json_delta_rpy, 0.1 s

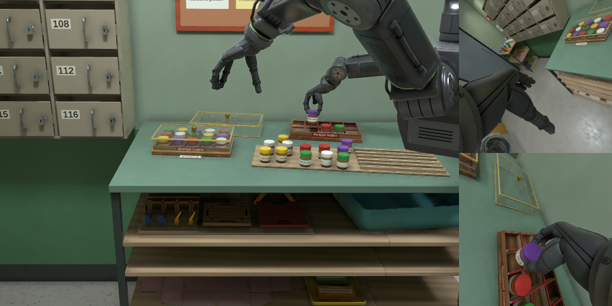R 554 -526 105, 0 0 -100, 94 -33 0, 31, tips 12 17 104, 20 61 105, 5 60 105, -9 35 47, -18 35 43. L 462 235 349, 0 0 -100, -100 0 0, 81, tips 13 10 103, 18 -89 104, 3 -90 105, -11 -90 102, -24 -88 86. Base. Camera -62 1192 581, 47 -82 -34, -87 -50 1

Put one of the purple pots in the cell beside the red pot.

{"right": {"grip": 0.21}}
